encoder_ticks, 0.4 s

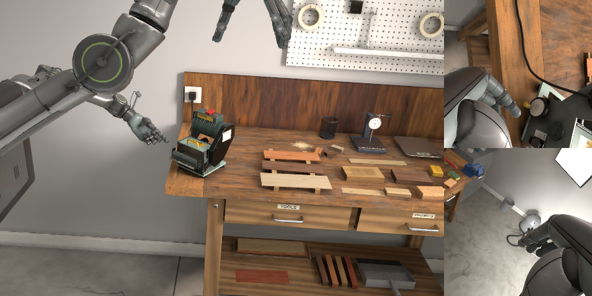R joints 121 6 36 13 -115 27, 709 48 1614, 0 0 -100, 100 0 0, 114, tips 18 -13 147, 25 124 148, 5 125 149, -15 125 145, -33 123 122. L joints -29 79 64 163 -44 32, 405 821 1002, 74 -65 -15, -34 -56 76, 29, tips 18 -23 148, 18 -89 149, 7 -52 88, -12 -48 79, -25 -47 71. Torso joints 821. Camera 666 -901 1816, 0 90 -44, 100 3 6
3421,2122,2454,2199,740,2357,114,18,-13,147,25,124,148,5,125,149,-15,125,145,-33,123,122,1716,2942,2778,3903,1548,2414,29,18,-23,148,18,-89,149,7,-52,88,-12,-48,79,-25,-47,71,821

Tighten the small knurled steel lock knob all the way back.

3421,2122,2453,2199,740,2357,114,18,-13,147,25,124,148,5,125,149,-15,125,145,-33,123,122,1716,3020,2697,3912,1419,2333,29,18,-23,148,18,-89,149,7,-52,88,-12,-48,79,-25,-47,71,820
